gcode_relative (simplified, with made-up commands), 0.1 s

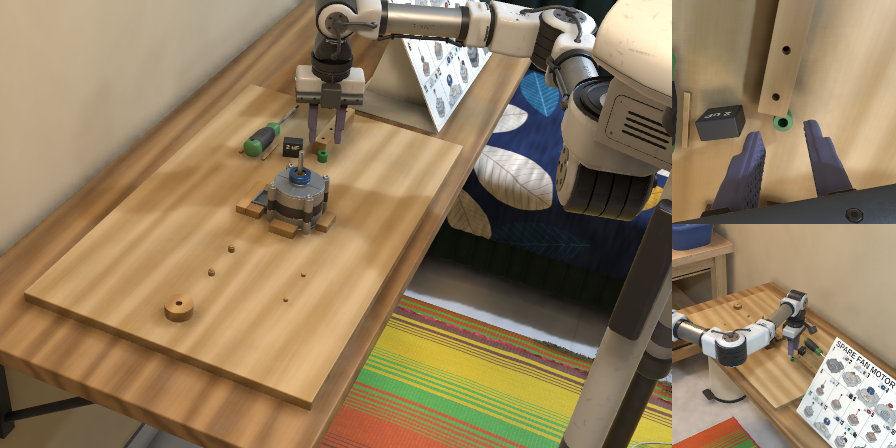R 744 -89 71, -1 0 -100, -75 -66 1, 32. Base. Camera -33 1008 898, 44 -66 -60, -79 -61 9

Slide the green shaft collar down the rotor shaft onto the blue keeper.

G91 G1 X-0.2 Y-0.3 Z-1.0
